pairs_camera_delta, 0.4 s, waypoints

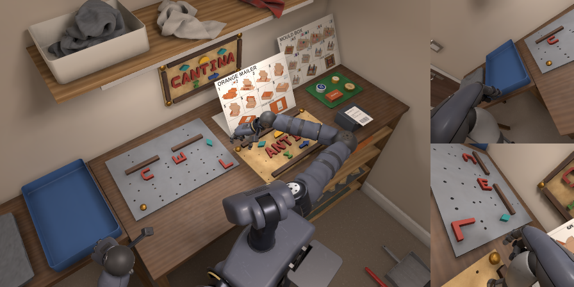R 123 6 1539, 3 65 76, -91 -30 28, 46, tips 15 8 125, 15 94 125, 6 44 74, -10 40 66, -21 39 59. L -297 352 1014, 3 65 76, 74 50 -45, 96, tips 15 12 123, 21 -106 124, 4 -106 125, -13 -107 122, -28 -104 102. Base. Camera 1246, -3 -64 -76

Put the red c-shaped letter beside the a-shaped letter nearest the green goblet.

R: position x=-152 y=+27 z=-37 rotation rx=-2.1 ry=+5.9 rz=+10.0 grip=-4 thumb thumb_x=+0 thumb_y=+0 thumb_z=+0 index index_x=+0 index_y=-7 index_z=+1 middle middle_x=+0 middle_y=+0 middle_z=+0 ring ring_x=+0 ring_y=+0 ring_z=+0 little little_x=+1 little_y=-1 little_z=-1 | L: position x=+0 y=+0 z=+0 | base forward=+0 left=+0 turn_left=+0.0
